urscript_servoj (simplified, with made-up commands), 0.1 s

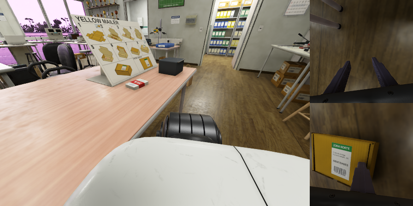R joints -1 23 -42 61 -12 -41 2, 325 -314 88, 33 -23 -92, -71 58 -40, 0. L joints -38 49 -26 93 -163 15 -52, 184 343 175, 37 -17 -91, -93 0 -38, 60. Torso joints 10. Base. Head -80 32. Camera 85 -88 1002, 15 -84 -53, -98 -17 0
right: servoj([-0.0246, 0.3959, -0.7330, 1.0702, -0.2037, -0.7196, 0.0433])
right: rq_move(255)
left: servoj([-0.6575, 0.8524, -0.4458, 1.6212, -2.8536, 0.2597, -0.9161])
left: rq_move(135)
set_torso([0.010])
set_base([0.000, 0.000, 0.0000])
set_head([-1.3966, 0.5572])

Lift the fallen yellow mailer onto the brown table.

right: servoj([-0.0589, 0.3698, -0.7348, 1.0952, -0.2081, -0.7407, 0.0644])
left: servoj([-0.6588, 0.8532, -0.4445, 1.6238, -2.8539, 0.2623, -0.9155])
